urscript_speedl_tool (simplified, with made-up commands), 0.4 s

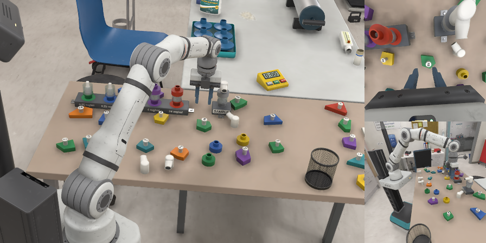R 132 987 1530, -1 100 1, 100 1 -7, 36. Base. Camera 1109, 3 58 81, 100 -5 0

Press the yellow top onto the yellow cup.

speedl(in_tool([-0.127, 0.247, 0.043, -0.01, 0.00, 0.00]), a=5)
rq_move(171)
set_base([0.000, 0.000, 0.000])
